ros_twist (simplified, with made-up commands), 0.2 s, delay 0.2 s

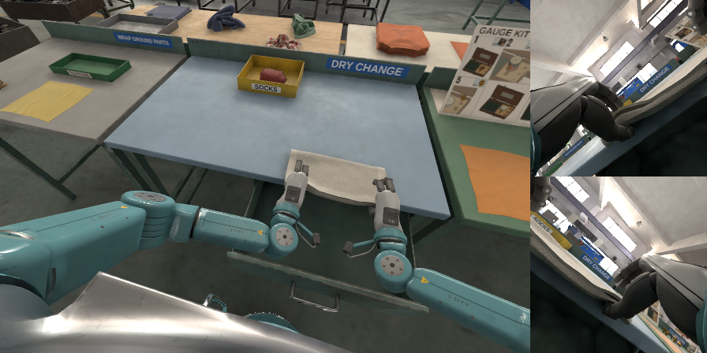R 525 -192 878, 79 0 -62, 62 0 79, 47, tips 15 14 125, 21 78 126, 4 75 126. L 526 20 878, 79 0 -62, -62 0 -79, 44, tips 15 -17 125, 21 -76 126, 4 -75 125. Base. Head 15 53. Camera 126 19 1396, 58 16 -80, 26 -97 0

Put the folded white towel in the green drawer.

right_twist: {linear: {x: -0.011, y: 0.001, z: -0.008}, angular: {x: 0.00, y: 0.00, z: 0.00}}
right_gripper: {position: 0.032}
right_thumb: {thumb_x: 0.000, thumb_y: 0.016, thumb_z: 0.000}
right_index: {index_x: 0.000, index_y: -0.025, index_z: 0.000}
right_middle: {middle_x: 0.000, middle_y: -0.016, middle_z: 0.000}
left_twist: {linear: {x: -0.007, y: -0.001, z: -0.011}, angular: {x: 0.00, y: 0.00, z: 0.00}}
left_gripper: {position: 0.030}
left_thumb: {thumb_x: 0.000, thumb_y: -0.011, thumb_z: 0.000}
left_index: {index_x: 0.000, index_y: 0.017, index_z: 0.000}
left_middle: {middle_x: 0.000, middle_y: 0.016, middle_z: 0.000}
cmd_vel: {linear: {x: 0.000, y: 0.000}, angular: {z: 0.00}}
head: {pan: 0.00, tilt: 0.00}
